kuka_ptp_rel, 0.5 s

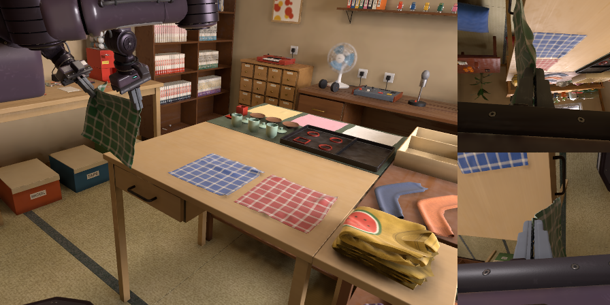R joints 99 36 -97 127 -78 -13 93, 418 -71 1041, 31 11 -94, -95 8 -31, 2. L joints 107 84 -123 128 -34 15 -130, 416 162 1035, 24 -70 -68, 97 18 16, 2. Torso joints 801. Base. Camera -244 -889 1332, 76 52 -39, 59 -81 6

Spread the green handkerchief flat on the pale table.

R: PTP_REL {A1 8.69, A2 -10.10, A3 -3.48, A4 -4.45, A5 -4.14, A6 9.66, A7 1.95}
R: GRIP(0.3)
L: PTP_REL {A1 -4.18, A2 0.40, A3 -3.19, A4 -3.64, A5 7.86, A6 4.44, A7 -4.07}
L: GRIP(0.0)
SET_torso({t1 -2.9})
